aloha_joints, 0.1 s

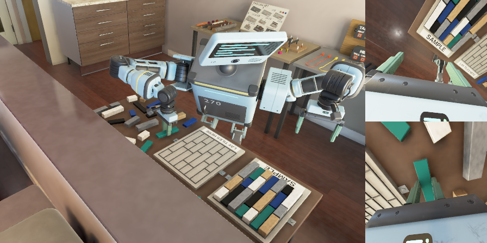R joints 144 53 -105 135 -82 82 -67, 383 -205 22, -1 0 -100, -55 -83 0, 27. L joints 18 125 37 95 125 -101 25, 453 411 260, 0 0 -100, 0 -100 0, 110. Torso joints 270. Base. Camera 1373 210 842, -77 -26 -58, -36 93 6
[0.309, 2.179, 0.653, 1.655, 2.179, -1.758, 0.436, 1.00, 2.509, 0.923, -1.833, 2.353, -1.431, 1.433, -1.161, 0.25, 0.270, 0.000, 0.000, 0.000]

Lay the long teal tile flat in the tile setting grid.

[0.308, 2.179, 0.652, 1.653, 2.179, -1.758, 0.435, 1.00, 2.561, 0.884, -1.788, 2.306, -1.342, 1.470, -1.171, 0.20, 0.270, 0.000, 0.000, 0.000]
